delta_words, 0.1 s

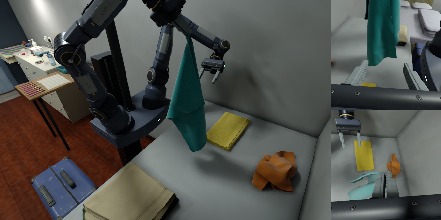R 63 140 645, 67 73 13, 61 -44 -66, 3. L 176 420 833, -49 47 -73, -83 0 56, 70. Base. Camera 1600, -4 58 81, 100 8 0

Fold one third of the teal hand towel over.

R left 2 away 1 tipnear 3 ccw 6 open 3 L right 0 B500500500
